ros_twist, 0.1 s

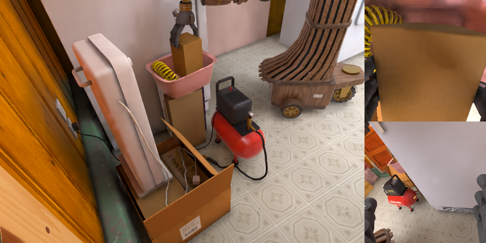R 536 -356 679, 33 91 -24, 83 -40 -39, 126, tips 0 -75 145, 23 74 147, 0 74 147, -23 74 147. L 616 420 650, 11 10 -99, -68 -72 -14, 105, tips 0 63 146, 23 -59 147, 0 -59 147, -23 -60 147. Camera 323 1490 1099, 25 -71 -66, -97 -23 -13

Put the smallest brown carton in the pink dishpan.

right_twist: {linear: {x: 0.000, y: 0.000, z: 0.000}, angular: {x: 0.00, y: 0.00, z: 0.00}}
right_gripper: {position: 0.126}
right_thumb: {thumb_x: 0.000, thumb_y: 0.000, thumb_z: 0.000}
right_index: {index_x: 0.000, index_y: 0.000, index_z: 0.000}
right_middle: {middle_x: 0.000, middle_y: 0.000, middle_z: 0.000}
right_ring: {ring_x: 0.000, ring_y: 0.000, ring_z: 0.000}
left_twist: {linear: {x: 0.004, y: -0.001, z: -0.100}, angular: {x: 0.00, y: 0.00, z: 0.00}}
left_gripper: {position: 0.090}
left_thumb: {thumb_x: 0.000, thumb_y: 0.000, thumb_z: 0.000}
left_index: {index_x: 0.000, index_y: 0.000, index_z: 0.000}
left_middle: {middle_x: 0.000, middle_y: 0.000, middle_z: 0.000}
left_ring: {ring_x: 0.000, ring_y: 0.000, ring_z: 0.000}
